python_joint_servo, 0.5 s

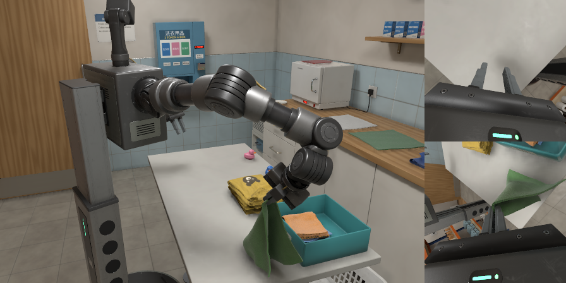R joints 19 106 -59 71 -83 66 -144, 181 -656 1062, 7 68 -73, 24 -72 -65, 3. L joints 96 60 -115 122 -43 -1 73, 448 256 980, 13 -47 -87, -97 -26 -1, 35. Torso joints 814. Base. Camera -432 -1229 1533, 56 76 -34, 80 -60 -2
right.servo_j([0.327, 1.846, -1.023, 1.240, -1.451, 1.148, -2.514])
right.gripper.move(0.003)
left.servo_j([1.671, 1.041, -2.009, 2.135, -0.752, -0.009, 1.283])
left.gripper.move(0.035)
torso.move(0.814)
base.move(0.000, 0.000, 0.000)

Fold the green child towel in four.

right.servo_j([-0.130, 2.003, -0.868, 1.164, -1.217, 1.479, -2.355])
right.gripper.move(0.000)
left.servo_j([1.670, 1.042, -2.009, 2.136, -0.750, -0.011, 1.281])
torso.move(0.815)
